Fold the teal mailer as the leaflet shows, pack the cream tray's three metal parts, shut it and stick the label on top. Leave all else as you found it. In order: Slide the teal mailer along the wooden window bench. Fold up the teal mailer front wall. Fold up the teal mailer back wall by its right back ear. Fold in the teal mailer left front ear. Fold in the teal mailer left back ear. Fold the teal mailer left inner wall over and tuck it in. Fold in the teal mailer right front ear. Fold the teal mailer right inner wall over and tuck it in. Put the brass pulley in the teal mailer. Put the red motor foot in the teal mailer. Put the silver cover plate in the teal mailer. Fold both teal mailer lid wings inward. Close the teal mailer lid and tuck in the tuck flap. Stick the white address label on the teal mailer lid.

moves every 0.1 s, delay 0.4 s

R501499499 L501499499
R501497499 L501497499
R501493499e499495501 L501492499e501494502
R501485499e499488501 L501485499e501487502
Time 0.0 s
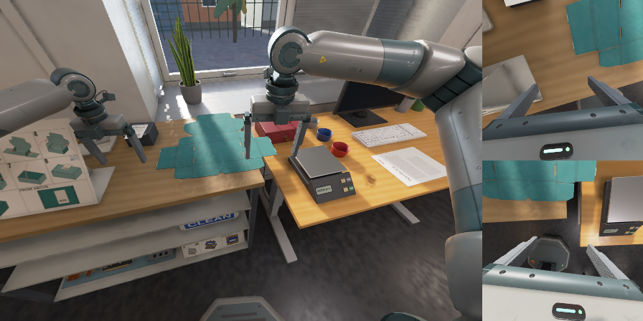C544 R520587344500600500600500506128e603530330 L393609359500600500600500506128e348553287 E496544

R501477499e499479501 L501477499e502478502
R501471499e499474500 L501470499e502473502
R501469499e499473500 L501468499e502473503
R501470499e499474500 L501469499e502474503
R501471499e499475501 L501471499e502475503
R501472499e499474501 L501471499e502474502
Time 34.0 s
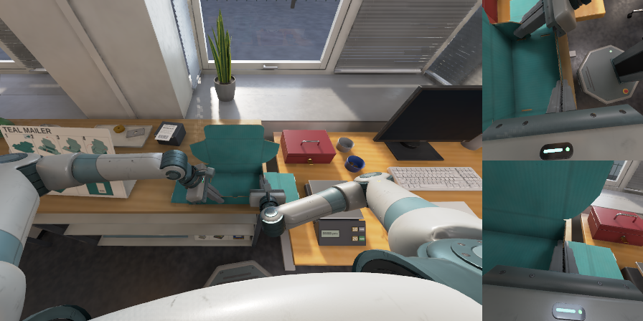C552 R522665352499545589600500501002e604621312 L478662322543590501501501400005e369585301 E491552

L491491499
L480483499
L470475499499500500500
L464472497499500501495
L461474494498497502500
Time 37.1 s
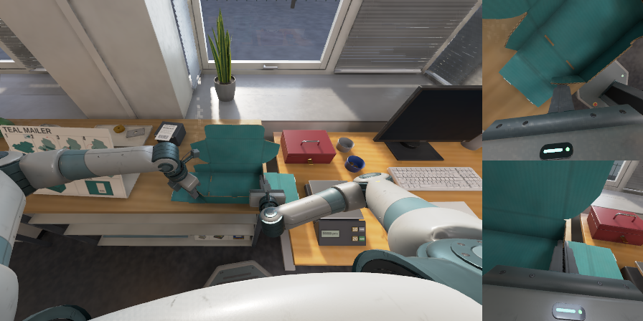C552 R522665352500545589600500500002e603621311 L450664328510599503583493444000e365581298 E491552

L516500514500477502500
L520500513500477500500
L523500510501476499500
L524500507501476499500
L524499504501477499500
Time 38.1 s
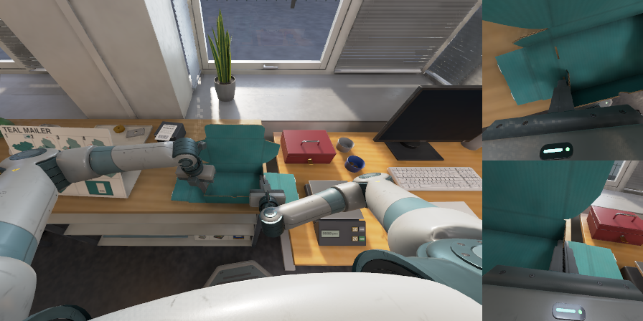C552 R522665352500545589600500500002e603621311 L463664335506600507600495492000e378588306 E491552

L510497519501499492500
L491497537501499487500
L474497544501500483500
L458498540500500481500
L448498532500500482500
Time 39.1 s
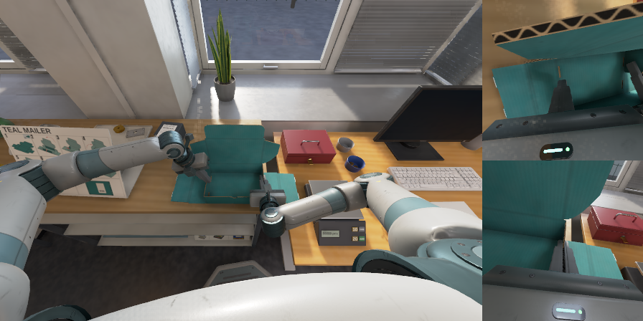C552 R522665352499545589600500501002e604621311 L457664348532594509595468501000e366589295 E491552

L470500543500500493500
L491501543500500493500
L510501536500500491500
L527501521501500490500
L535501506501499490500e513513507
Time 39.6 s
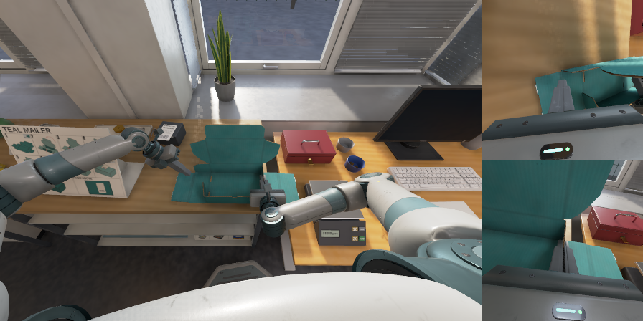C552 R522665352499545589600500501002e604621312 L436663359546588507589454501000e357588286 E491552

L533501490505497493500
L526501478508494496500
L516501470513491499500
L510499467516489501500
L511499467517489504500
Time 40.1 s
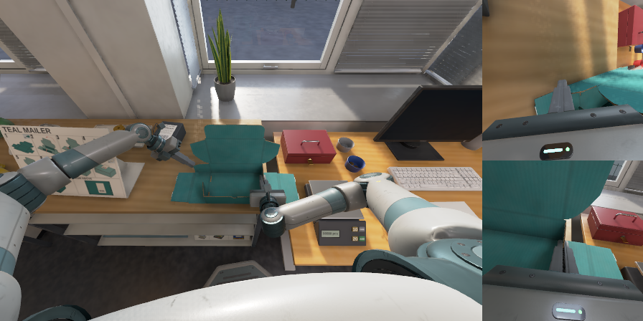C552 R522665352499545589600500501002e604621311 L444664367557582509582443501000e363592290 E491552

L514498470517490508500
L522498474513493512500
R501502500 L528498477509495516500
L533497484505497519500
L535498491502499521500
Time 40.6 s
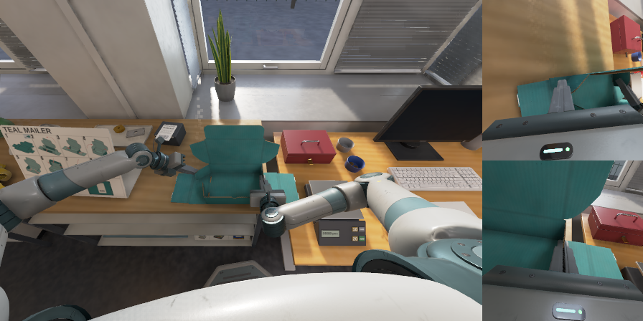C552 R522665352499546589600500501002e604621312 L450665356551580533584446501000e354595277 E491552

L536498499501499522500e552511554
L536498507500500522500e559505559
L533498514500500518500
L529498520500500514500
L519499516
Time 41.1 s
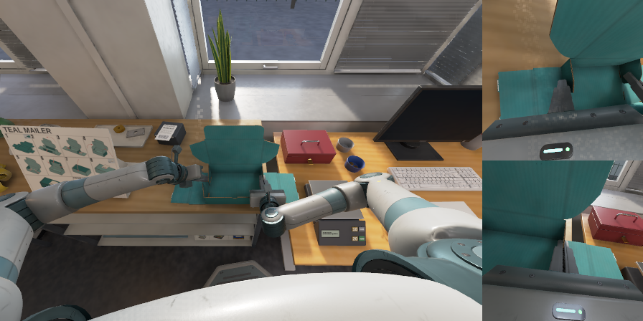C552 R522665352499545589600500501002e604621312 L462665349528587541595469501000e366602287 E491552

L511499510
hold
hold
hold
hold
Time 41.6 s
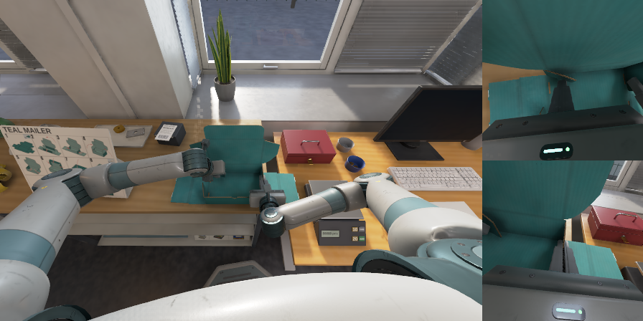C552 R522665352499545589600500501002e603621311 L472665355512591541599487502000e383603303 E491552

L499489487497501499500
L496479475493502497500
L486467469491502495500
L474461472490503493500e461472486
L461460481491502491500e449468475
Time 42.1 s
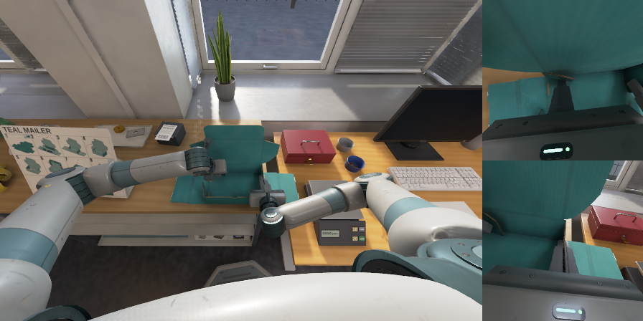C552 R522665352499545589600500501002e603621311 L473664355512591540599486501000e384603303 E491552

L450464489493502489500e441466463
R501502500499500501500 L442474491495501486500e436473446
R501502500499500503500 L438483490497501484500
R502501500499500505500 L436491488498500483500
R502500500499500508500 L436494487500500482500
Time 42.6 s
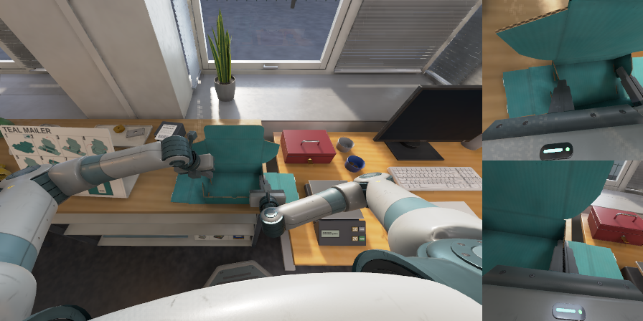C552 R522665352499545589600500501002e603621311 L462650345522593529597477500000e368593296 E491552

R503498500499500510500 L436499487500500482500
R503496500499500511500 L436503488501500482500
R503496500499500510500 L438511492501500483500
R503496500500500508500 L443519495501499484500
R502497500500500506500 L457532498501499485500
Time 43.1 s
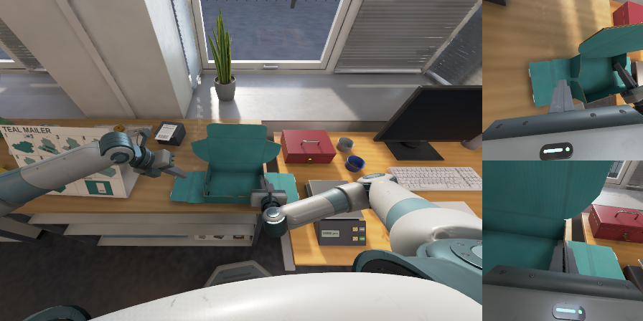C552 R523665352496545589600507501002e607620310 L437646341544586526589455500000e345584267 E491552

L474542499500500487500
L495545499500500489500
L511540500501500490500e510526505
L525528499501500493500
L531514500501500495500
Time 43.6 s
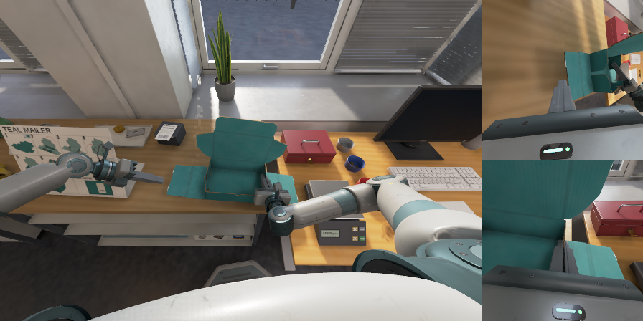C552 R523664352492545589598517501002e611619308 L416655339562574526577436501000e338583248 E491552

L532495503
R501499499 L528480507
L526467511500500498500
L525461513500500496524
R500500499501500500500e498498504 L526462513500500495500
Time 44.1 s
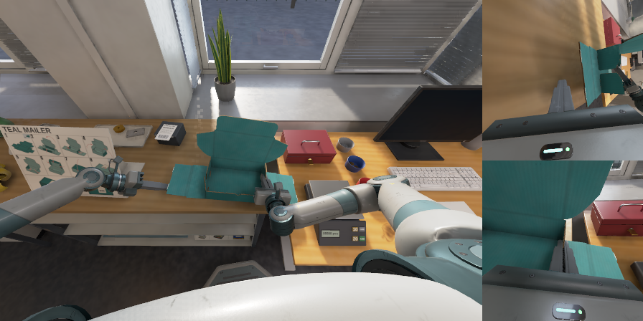C552 R523664352491546589598518501002e611619308 L424666339569567526569428500000e341591250 E491552

R499500499501499498500e496498504 L527469513500500494540
R498502499501499495500 L530479513500500496526
R495503498501498493500 L533488514500500497518
R493505498501498490500 L540494514
R494505498501498490500 L542498515501499499507
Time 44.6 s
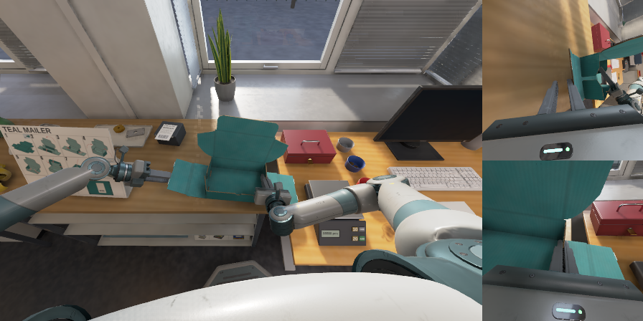C552 R524664353493545589599516499002e611619308 L433653344572564526566425500048e342590255 E491552

R497505498500498491500 L544500514
R498504498499498492500 L544501513501499501497e519509532
L541503509502497506500
L536505504505495511494
L530506501507493516500
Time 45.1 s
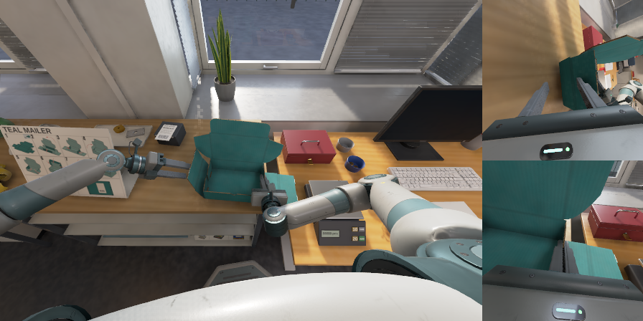C552 R523665353499545589600503500002e605621310 L450650351574562526564423500072e348594265 E491552

L525506500509492519500
L520507500509493522500
L515509500510493523495
L510509501510493523500
L507511501511493523496
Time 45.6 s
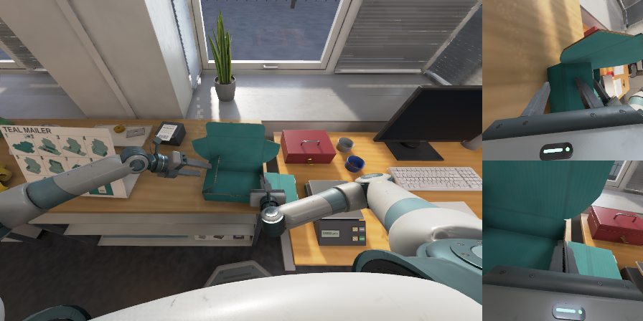C552 R522665353500545589600500500002e604621311 L461652352562570535575434500066e354595276 E491552

L504511500511494524500
L502512500511495524494
L500514500511496524500
L499517499511497523490e535518520
L497520499511498523490e534518517
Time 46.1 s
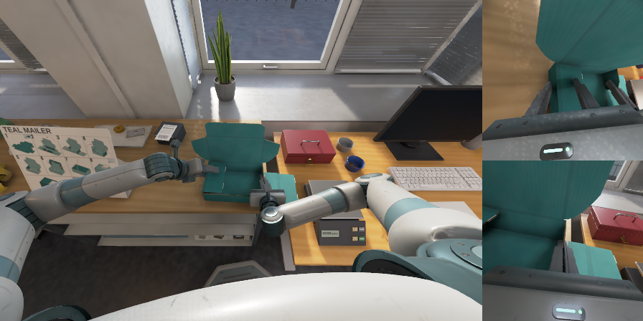C552 R522665353500545589600500500002e604621311 L466656353534579550592460500057e365603285 E491552

L499522499511499522500e532518514
L496517504514499516500
L493508510519499509490
L491502513522500504500
L493500513523500501490
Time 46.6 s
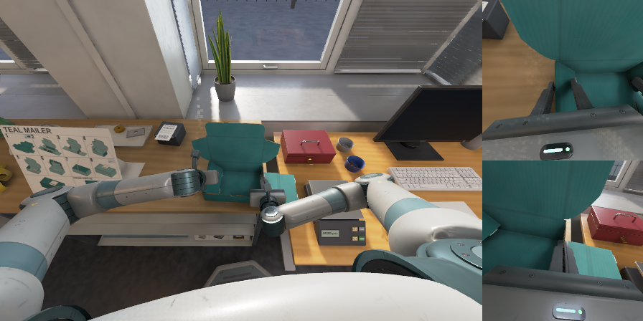C552 R522665353500545589600500500002e604621311 L465662353506576565600492501042e378611293 E491552

L492501510517500501490
L493504507511499501490
hold
L493506504
hold
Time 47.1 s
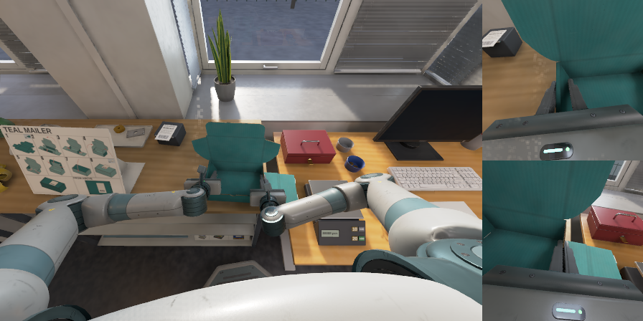C552 R522665353500545589600500500002e604621312 L464662357502557582600498498027e379617288 E491552

hold
L497503502500498501510e503501503
L500501502500500500500e501498504
L504500510501503501500e502495507
L504502517501504502497e502492509
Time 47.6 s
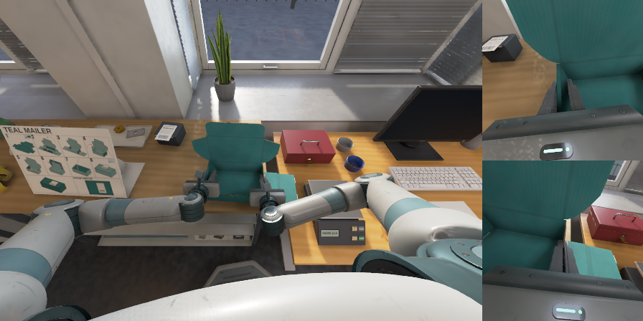C552 R522665353500545589600500500002e603621312 L463662357504553584600497497023e377617287 E491552

L501504517501503503500
L499505511500502502486
L497503504
L497503501500500501490
L497502501500500501490
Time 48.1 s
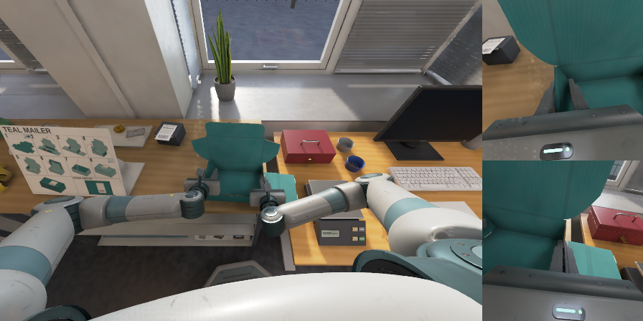C552 R522665353500545589600500500002e604621311 L464663362506553585600499494031e378615289 E491552

L496502501500499502490
hold
hold
hold
L499500500500500501511
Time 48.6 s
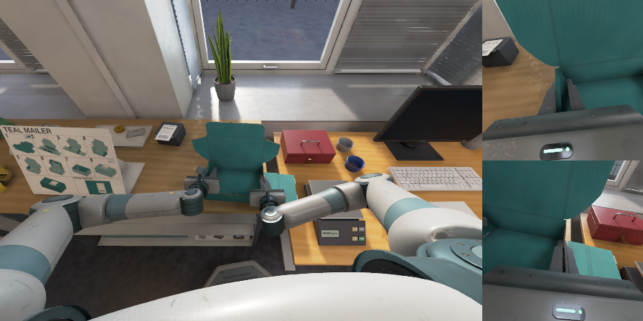C552 R522665353500545589600500500002e603621311 L464663363508553585600498492023e377614289 E491552

L501500500499500500515
L503503499495501501500
L503507497491501503500
L502511494487501504500
L501512493486500503493
L499509494489500502500
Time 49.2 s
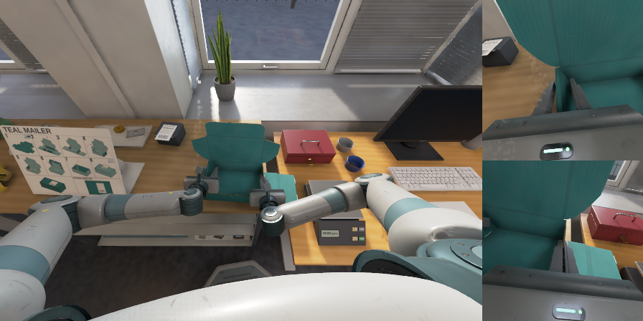C552 R522665353500545589600500500002e604621311 L464664363508553584600498492038e377614289 E491552

L497505496494500501488
L496502498497500500500
L495502498499500500490
L495502498499500501490
L496502498499501502490
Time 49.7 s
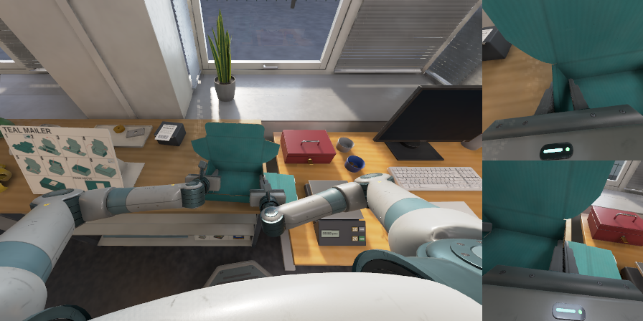C552 R522665353499545589600500501002e604621311 L464667361506566575600500492027e378611292 E491552

L496502498499501502490
L497502498499501502490
L498502498500500502490
L499502498500500502491
L499502498500500502491
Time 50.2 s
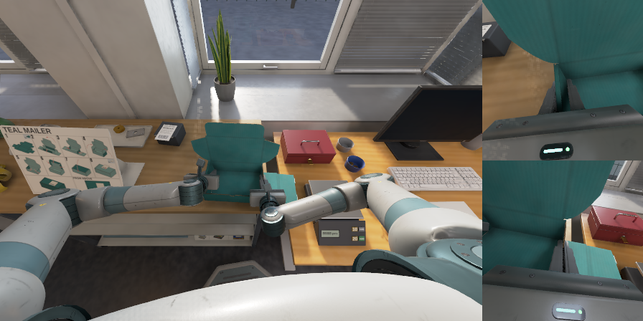C552 R522665353499545589600500501002e604621311 L463667361507566574600498492021e377611291 E491552

L499502498500501502492e501497504
L500502498500501502493
hold
hold
hold
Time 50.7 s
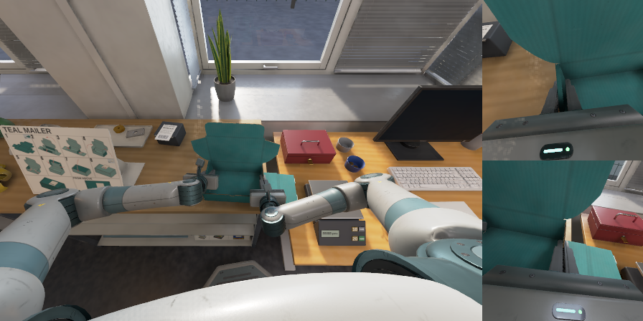C552 R522665353499545589600500501002e604621311 L463667361506567574600499492014e377611291 E491552

L502500499501501500504
L502497501504501500500
L501490506511500499500
L501485508517500498493
L501490506515500499500
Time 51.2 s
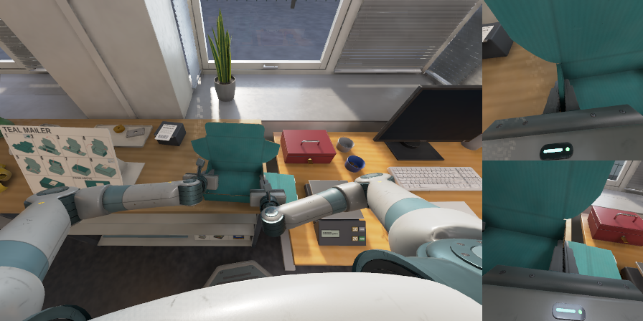C552 R522665353499545589600500501002e604621311 L462667361506567574600500492012e377610292 E491552

L502496503
L502500502505501499500
L502502501503501499497
L502504500
L502505500
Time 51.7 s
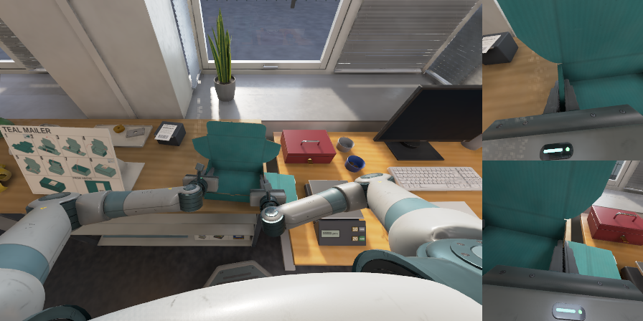C552 R522665353500545589600500500002e604621311 L462664363506555583600501493010e377614289 E491552

L502508499e502503498
L502510499
L502511499
hold
hold
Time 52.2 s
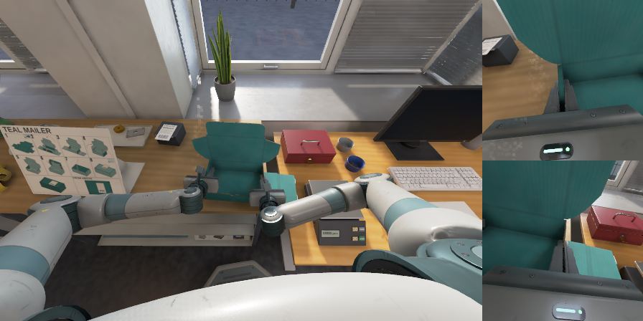C552 R522665353500546589600500500002e604621311 L462665364506555584600500492009e377614288 E491552

hold
hold
hold
hold
hold
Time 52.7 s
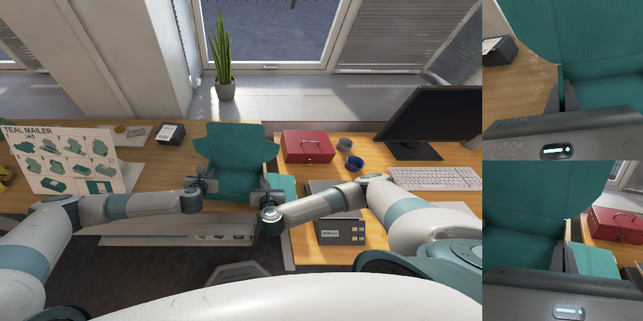C552 R522665353500546589600500500002e604621312 L462666364506554584600500492010e377614289 E491552

hold
R500500500500500500500
hold
hold
hold
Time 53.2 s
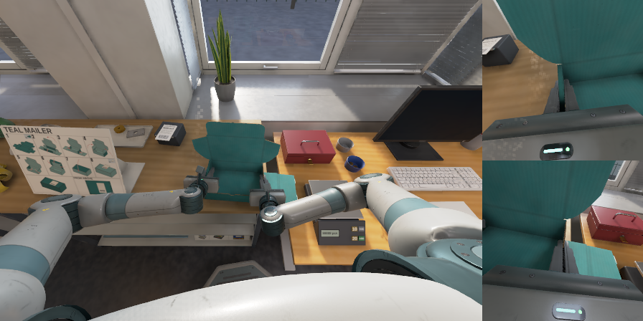C552 R522665353500546589600500500002e604621312 L462666364506555584600500492009e377614289 E491552

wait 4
R500500500500500500514 L501505500501500500495
R500499500499500500520 L501501500
R498497499494503500500 L501500500
R496494499488507500524
R491493498483507501500
R487495496480506502527
